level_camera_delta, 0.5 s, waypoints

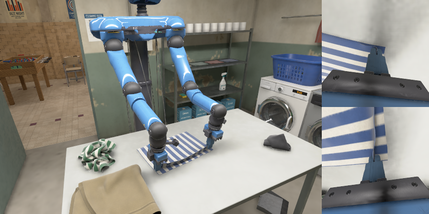R -37 612 707, -5 99 15, 51 16 -84, 2. L 249 612 873, -11 99 12, 50 16 -85, 2. Base. Camera 1476, -1 39 92, 100 3 0

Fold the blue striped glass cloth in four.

R499499501500500500498 L499499501500500500498 B500500500
